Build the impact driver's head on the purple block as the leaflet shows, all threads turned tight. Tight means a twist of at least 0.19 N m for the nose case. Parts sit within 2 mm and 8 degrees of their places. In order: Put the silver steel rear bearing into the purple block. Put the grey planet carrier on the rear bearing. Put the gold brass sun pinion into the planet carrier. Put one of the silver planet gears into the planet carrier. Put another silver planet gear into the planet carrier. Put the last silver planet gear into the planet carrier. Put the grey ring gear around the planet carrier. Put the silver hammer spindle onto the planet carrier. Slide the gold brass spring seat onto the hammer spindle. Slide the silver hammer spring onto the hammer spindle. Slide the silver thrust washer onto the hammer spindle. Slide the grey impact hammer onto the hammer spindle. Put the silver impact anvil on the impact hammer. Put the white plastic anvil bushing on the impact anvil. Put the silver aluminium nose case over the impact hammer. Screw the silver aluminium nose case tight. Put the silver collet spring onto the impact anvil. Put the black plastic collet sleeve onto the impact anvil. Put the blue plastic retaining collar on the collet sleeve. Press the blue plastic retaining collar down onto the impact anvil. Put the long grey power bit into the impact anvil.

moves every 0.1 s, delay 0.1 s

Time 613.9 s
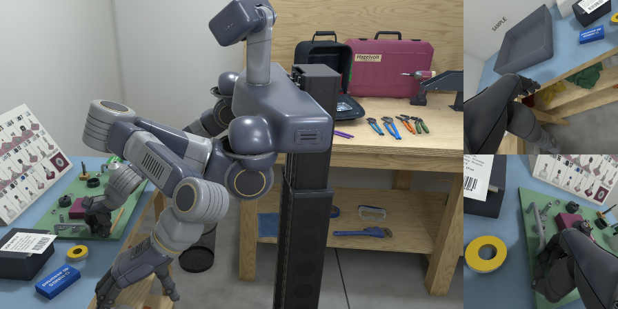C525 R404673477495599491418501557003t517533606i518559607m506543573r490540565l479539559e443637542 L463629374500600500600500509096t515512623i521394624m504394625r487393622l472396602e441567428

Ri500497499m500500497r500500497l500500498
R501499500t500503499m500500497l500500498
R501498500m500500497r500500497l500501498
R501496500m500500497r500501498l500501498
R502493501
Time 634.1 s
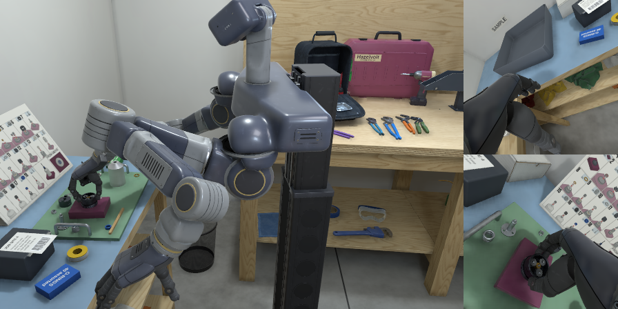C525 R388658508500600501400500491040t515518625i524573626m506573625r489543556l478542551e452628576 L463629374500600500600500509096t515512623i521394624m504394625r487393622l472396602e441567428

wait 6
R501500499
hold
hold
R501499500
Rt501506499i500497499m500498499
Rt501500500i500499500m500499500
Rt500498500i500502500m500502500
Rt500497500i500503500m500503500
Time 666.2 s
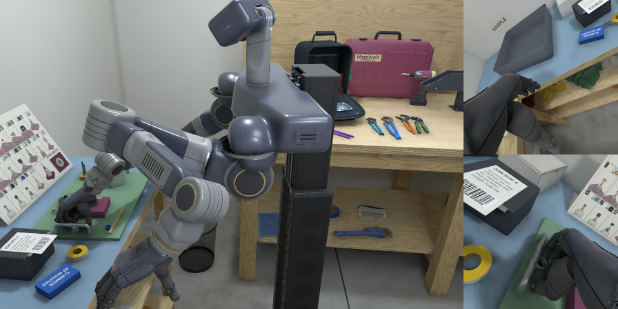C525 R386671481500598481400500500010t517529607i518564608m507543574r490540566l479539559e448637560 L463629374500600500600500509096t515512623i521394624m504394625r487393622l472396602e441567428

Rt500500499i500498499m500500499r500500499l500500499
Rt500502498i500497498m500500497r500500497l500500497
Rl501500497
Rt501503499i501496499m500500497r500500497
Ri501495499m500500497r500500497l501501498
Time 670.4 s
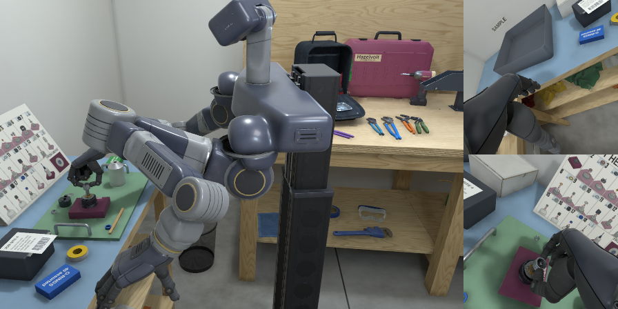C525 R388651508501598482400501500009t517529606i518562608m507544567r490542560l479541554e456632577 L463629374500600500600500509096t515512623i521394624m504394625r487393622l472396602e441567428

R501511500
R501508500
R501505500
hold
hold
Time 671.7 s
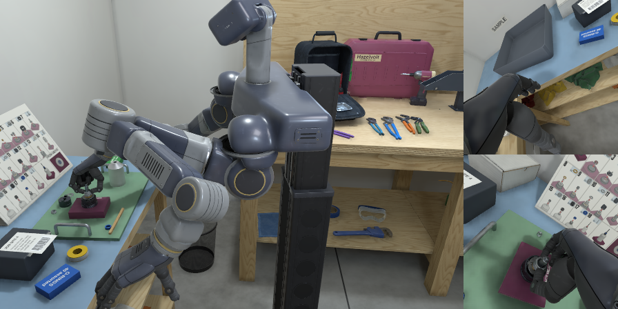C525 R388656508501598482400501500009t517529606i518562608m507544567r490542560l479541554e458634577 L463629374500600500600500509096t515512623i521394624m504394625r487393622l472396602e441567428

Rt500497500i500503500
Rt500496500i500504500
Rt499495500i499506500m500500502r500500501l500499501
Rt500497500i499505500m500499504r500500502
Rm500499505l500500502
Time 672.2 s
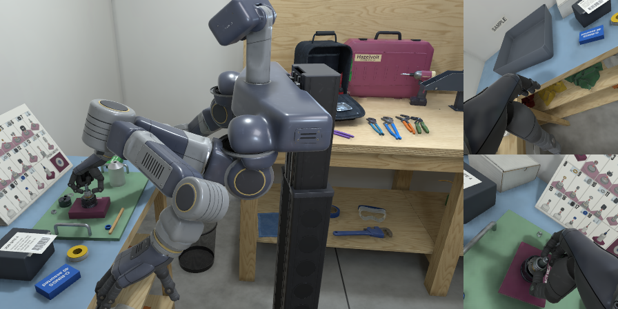C525 R388656508501598482400501500016t517525606i518567608m507544568r490542560l479540554e458634577 L463629374500600500600500509096t515512623i521394624m504394625r487393622l472396602e441567428

Rm500499504r500500502l500500502
Rm500500503r500500502
R502497500r500500502l500500502
R502493500r500500502
R501486500l500500502
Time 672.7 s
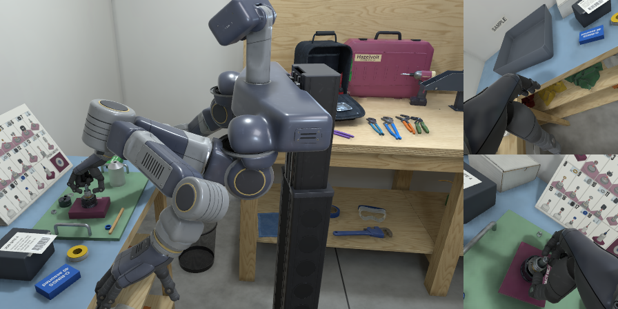C525 R388656508501598482400501500019t517523606i517570608m507543574r490542563l478540557e458634577 L463629374500600500600500509096t515512623i521394624m504394625r487393622l472396602e441567428

R501480500r500499501
R496478505r500499501
R487480512501500500500l501499501
R479486520502500500500r500499501e492483505
R472494527503500500500e494486505
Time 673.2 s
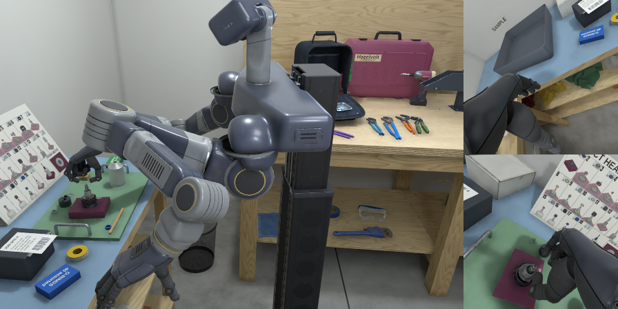C525 R385646511501598482400501500019t517523606i517570608m507543574r490541565l478540559e454629577 L463629374500600500600500509096t515512623i521394624m504394625r487393622l472396602e441567428

R468503531503500500500e496491503
R468511530503500501500e498496501
R471518527e499500499
R476524523502500501500
R483527517502500501500
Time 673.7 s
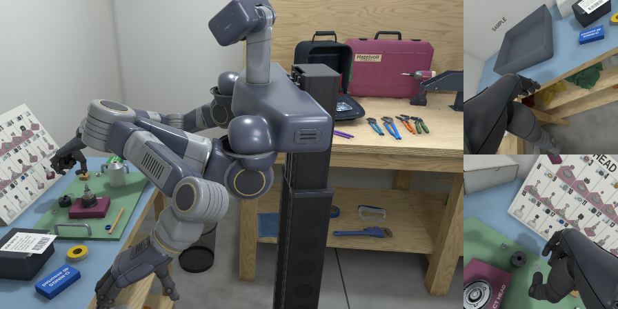C525 R367650526501599487400501500019t517523606i517570608m507543574r490540566l479539560e452624579 L463629374500600500600500509096t515512623i521394624m504394625r487393622l472396602e441567428

R489527510
R495523505
R499518503501500500500
R500511501
R501505500
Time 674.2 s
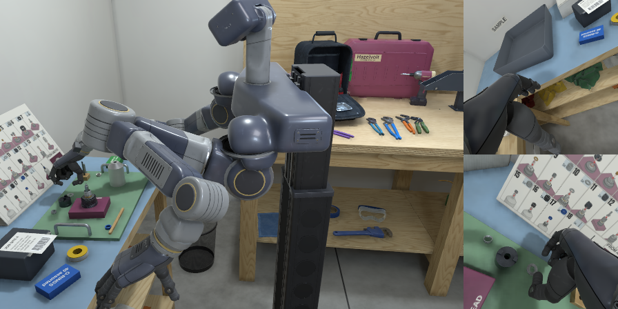C525 R361663532501599489400501499019t517523606i517570608m507543574r490540566l479539560e454629577 L463629374500600500600500509096t515512623i521394624m504394625r487393622l472396602e441567428

hold
hold
hold
R500504500
R500509500500501501500
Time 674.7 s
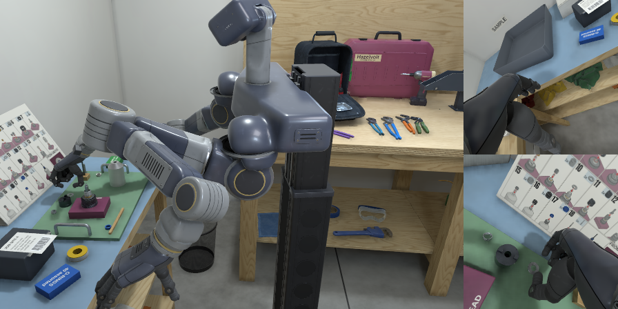C525 R361665532501599490400501499019t517523606i517570608m507543574r490540566l479539560e454630577 L463629374500600500600500509096t515512623i521394624m504394625r487393622l472396602e441567428

R500512500e502503499
R501513501
R501511500
R501509500
R501506500
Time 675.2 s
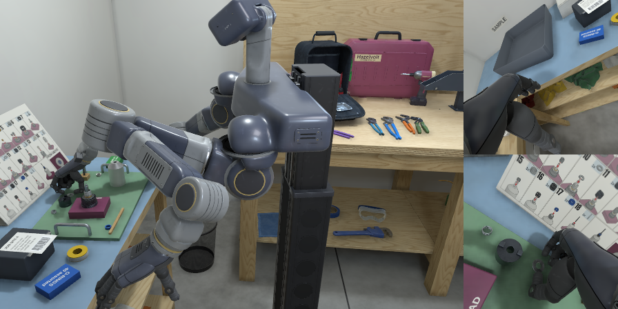C525 R361671532500599490400500500019t517523606i517570608m507543574r490540566l479539560e455632576 L463629374500600500600500509096t515512623i521394624m504394625r487393622l472396602e441567428

R501504500
hold
Ri500501500
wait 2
Rt500505500i500496500
hold
Ri501495500
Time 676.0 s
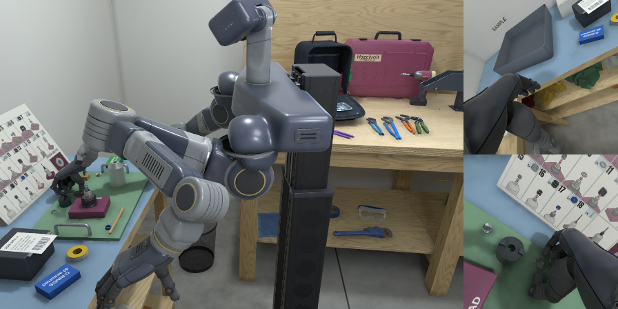C525 R361673532500599490400500500018t517524606i517570607m507543574r490540566l479539560e456633576 L463629374500600500600500509096t515512623i521394624m504394625r487393622l472396602e441567428

Ri501496500
Ri501496500
Rt500502500i500496500
Rt501503500i500496500
Rt501500500i500499500
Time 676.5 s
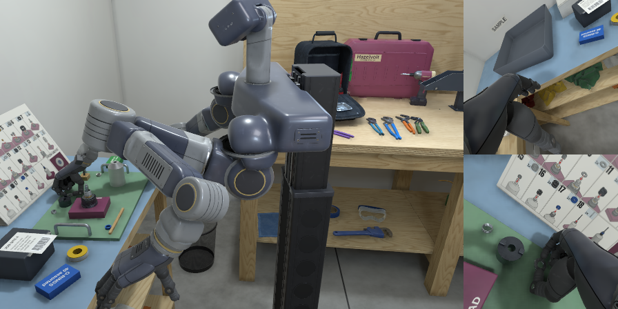C525 R361673532500599490400500500010t517528606i518563607m507543574r490540566l479539560e456633576 L463629374500600500600500509096t515512623i521394624m504394625r487393622l472396602e441567428

Rt501503498i501497498m500500498r500500498l500500498
Rm500500497r500500497l501500497
Rt500505498i501495498m500500497
Rm500500497r500500497l501501497
R501499500m500500497r500500497
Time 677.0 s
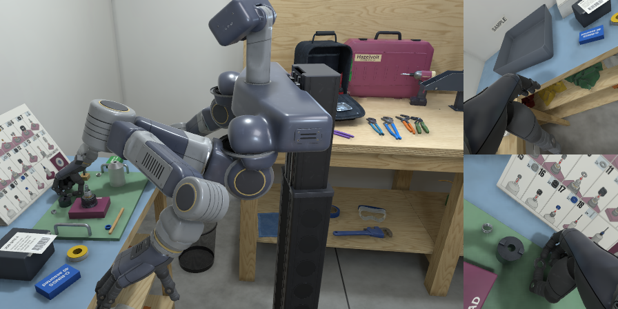C525 R361673532500599490400500500010t518529606i518564607m507544571r490540564l479539557e456633576 L463629374500600500600500509096t515512623i521394624m504394625r487393622l472396602e441567428

Rm500500497l500500498
R501498500m500500497r500500497l500500498
hold
R501498499t499504498m500500497r500501497l500501498
R501498499
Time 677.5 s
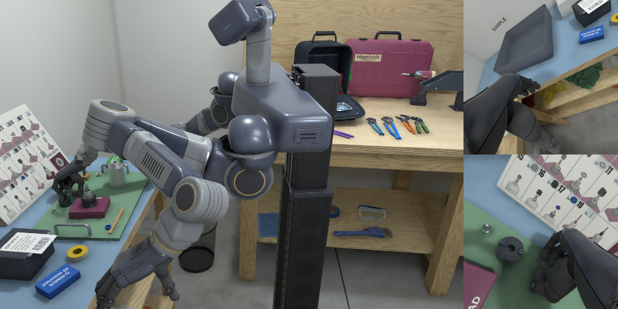C525 R361673532500599490400500500010t518529607i518564608m507544567r490540560l479540554e456633576 L463629374500600500600500509096t515512623i521394624m504394625r487393622l472396602e441567428

R501495500
R501492500m500501498r500501498l500501498
R502487499
R503481498
R505474496m500501499r499502499
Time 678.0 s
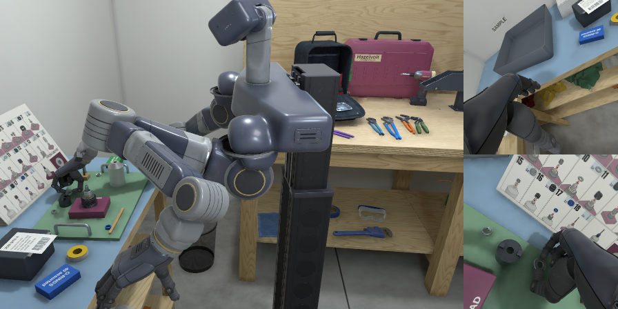C525 R361669532500599490400500500010t517529607i518564608m507544564r490541557l478541551e455632576 L463629374500600500600500509096t515512623i521394624m504394625r487393622l472396602e441567428

R510467491e494487505
R516465485e494486505
R522465480e495488503
R528467474e495491501
R531473471e494494498
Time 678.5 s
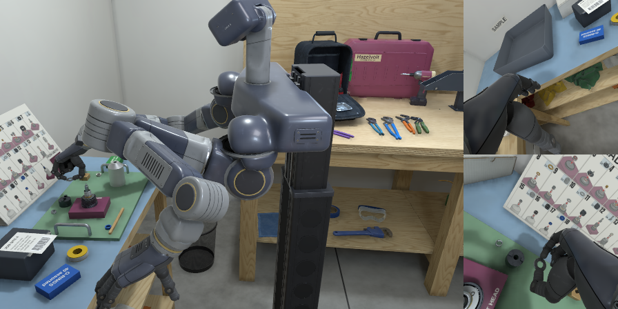C525 R368652526500599490400500500011t517529607i518564608m507545563r490543556l478541551e453626579 L463629374500600500600500509096t515512623i521394624m504394625r487393622l472396602e441567428

R531479470e493496496
R530486471e493497495
R527494475
R522501481
R514506487
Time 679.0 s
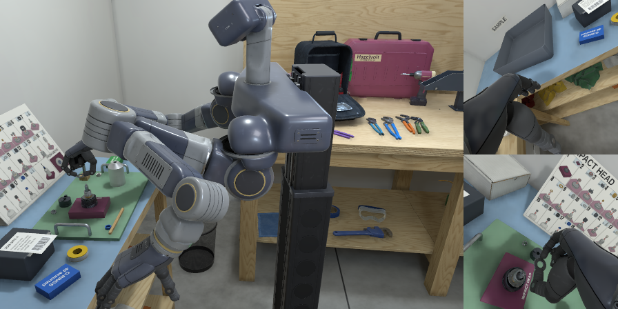C525 R384642511499599490400499500011t517529607i518564608m507545563r490543556l478541551e450624577 L463629374500600500600500509096t515512623i521394624m504394625r487393622l472396602e441567428

R506509494
R502507499
R501503501
hold
hold
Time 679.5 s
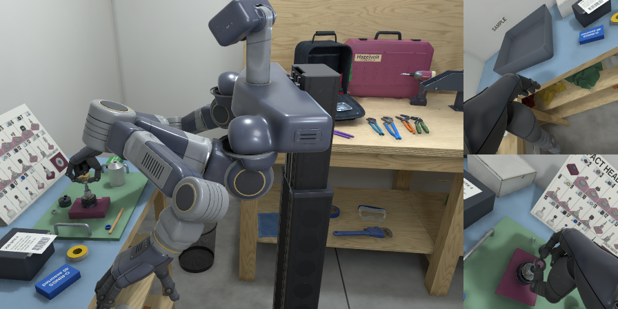C525 R388646507500599490400500500011t517529607i518564608m507545563r490543556l478541551e451626576 L463629374500600500600500509096t515512623i521394624m504394625r487393622l472396602e441567428

R501500500
R501501501
R501502502500499501500
R501502501
R501504501
R501505500
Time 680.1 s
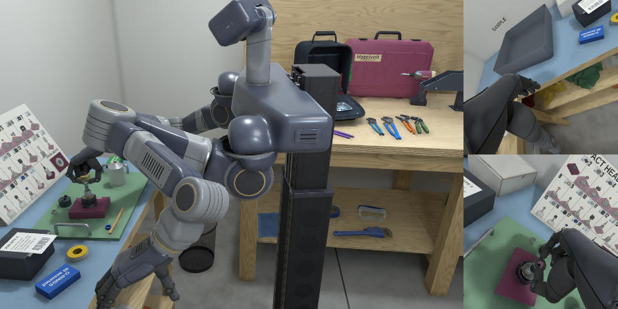C525 R388647508499599489400499499011t517529607i518564608m507545563r490543556l478541551e452627576 L463629374500600500600500509096t515512623i521394624m504394625r487393622l472396602e441567428

R501504500
R501503500
R501502500
R501502500
R501502500
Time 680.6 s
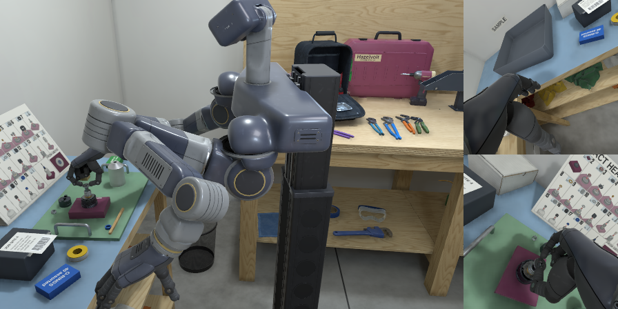C525 R388649508499599490400499499011t517529607i518564608m507545563r490543556l478541551e453629576 L463629374500600500600500509096t515512623i521394624m504394625r487393622l472396602e441567428

hold
R501500500
hold
hold
R501502500
R501504500
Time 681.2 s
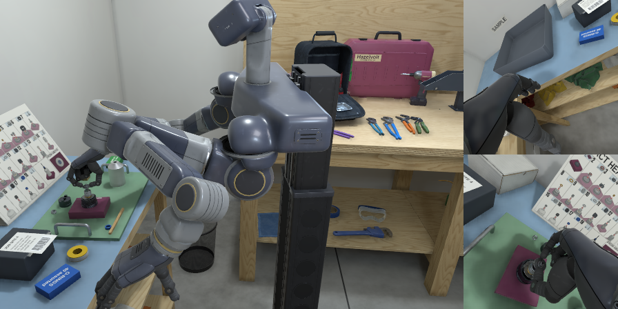C525 R388650508499599490400499499011t517529607i518564608m507545563r490543556l478541551e453629576 L463629374500600500600500509096t515512623i521394624m504394625r487393622l472396602e441567428

R501505500
R501506500
R501505500
R501503500e500499501
hold
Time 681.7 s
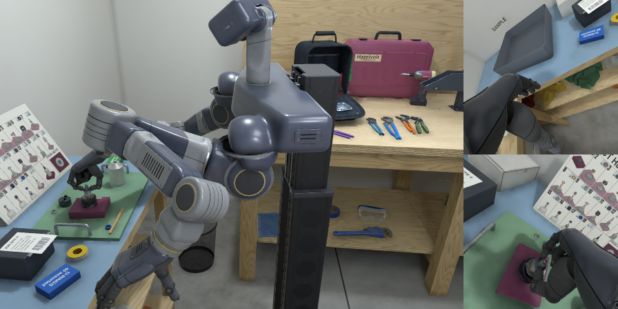C525 R388653508499599490400499499011t517529607i518564608m507545563r490543556l478541551e454631576 L463629374500600500600500509096t515512623i521394624m504394625r487393622l472396602e441567428

hold
hold
Rt500502499i500497499
Rt501500500i500499500
Rt500498500i500502500
Rt500497500i500503500
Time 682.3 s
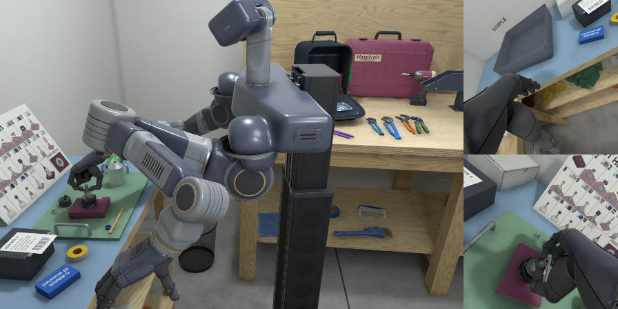C525 R388653508499599490400499499011t517529607i518564608m507545563r490543556l478541551e454630576 L463629374500600500600500509096t515512623i521394624m504394625r487393622l472396602e441567428

Rt499495500i500505500
Rt499495500i499506500m500499505r500498504l500500503
Rm500498507r500499504l500499503
Rm500498507r500498507l501498506
Rm500500506l500499504
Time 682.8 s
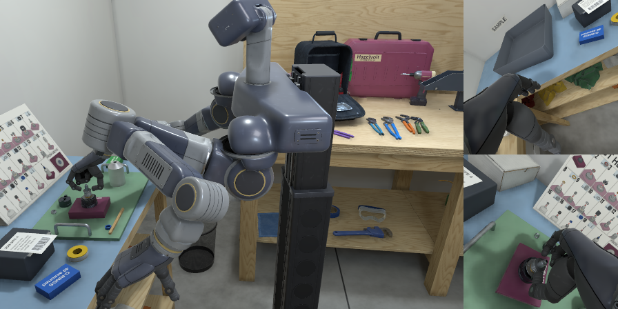C525 R388653508499599490400499499019t517523607i517570608m507544567r490541559l478541553e454630576 L463629374500600500600500509096t515512623i521394624m504394625r487393622l472396602e441567428

Rm500500505r500500504l500500503
R501498500r500500502l500500502
R501494500r500500502
R501489500
R501485500r500500502l501500501
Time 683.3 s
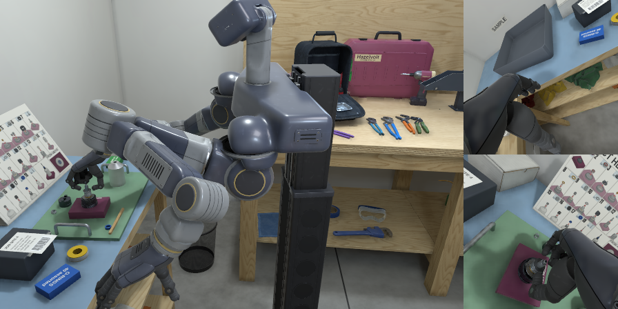C525 R388652508499599490400499499020t516523607i517571608m507543574r490541564l478540558e454630576 L463629374500600500600500509096t515512623i521394624m504394625r487393622l472396602e441567428

R501486500
hold
hold
hold
Rt501500501i499501502m499500501
Rt501495508i500508510m499501512
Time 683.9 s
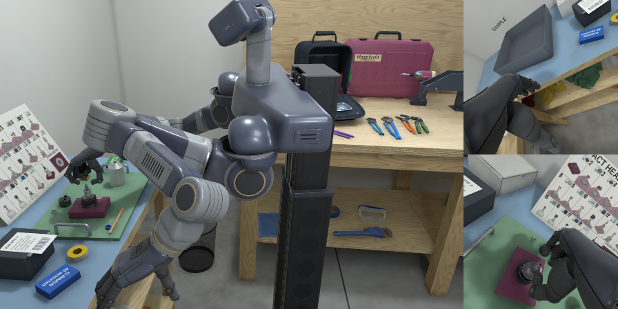C525 R388648508499599490400499499020t516523607i517571608m507543574r490541566l479540559e452628576 L463629374500600500600500509096t515512623i521394624m504394625r487393622l472396602e441567428

Rt501483516i501521516m498513534
Rt500472515i505529513m499544547
Rt500471508i505523506m501558538
Rt499481501i506510501m502549517
Rt498492499i503505499m502527502
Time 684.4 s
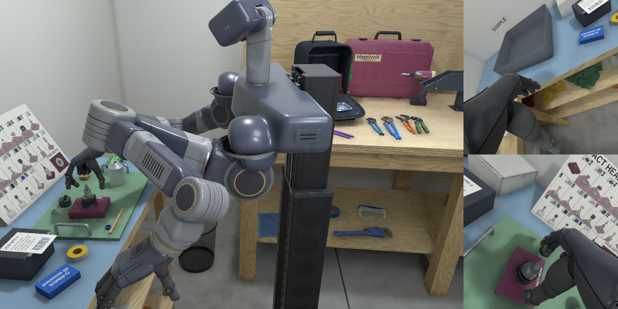C525 R388648508499599490400499499088t517493624i521603625m505590625r490541566l479540559e452628576 L463629374500600500600500509096t515512623i521394624m504394625r487393622l472396602e441567428

Rt498497499
hold
hold
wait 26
R500493501500501500500t500513502i500489502m500493501
R498486501501503500500t500519502i500483502m500487501
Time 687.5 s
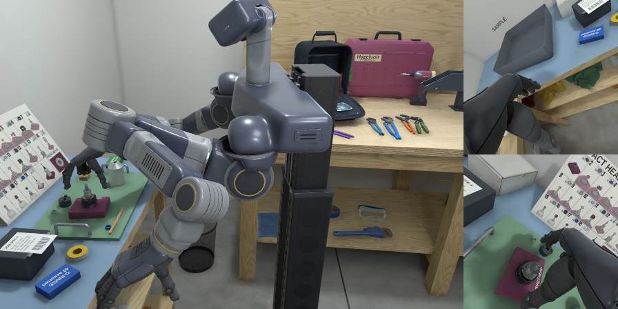C525 R388648508499599490400499499096t515488623i523606624m507606625r490541566l479540559e452628576 L463629374500600500600500509096t515512623i521394624m504394625r487393622l472396602e441567428

R493482503501508500500m500488500
R487481505502514500500t500513500i500489500m500489500e482481491
R480485508503520500500t500512500i500490500m500489500e479479486
R475492509503525499500t500506500i500490500m500488500e478482480
R473501510503527498500t500505500i500496500m500488500
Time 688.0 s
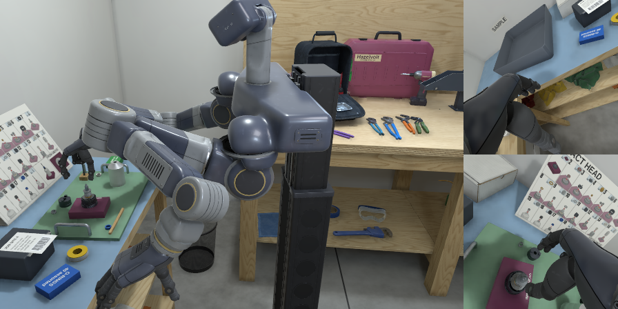C525 R381639510498600493402499520063t515510624i523585626m507590626r490541566l479540559e444620572 L463629374500600500600500509096t515512623i521394624m504394625r487393622l472396602e441567428

R472509510503527499500t500503500i500496500m500495500
R475519510503525499500i500497500m500496500
R479527509503521499500t500503499i500496499m500498499r500500499
R485530506502515499500t500501500i500498500m500498500r500499500
R491529504501509499500t500505499i500497499m500497499r500500499e498506488
